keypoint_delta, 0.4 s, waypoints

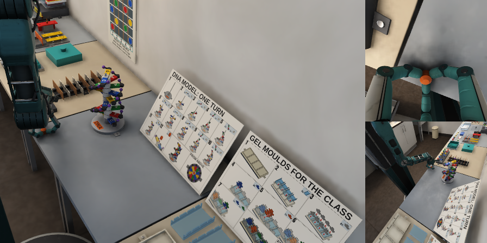R -482 1016 1174, 0 100 0, 56 0 -83, 17, tips 0 -18 135, 14 8 136, -15 9 135. Base. Camera 1016, 5 61 79, 100 -8 0

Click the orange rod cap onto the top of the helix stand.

R570363504510500488493499512t500504498i494497497m505497497 B500500500
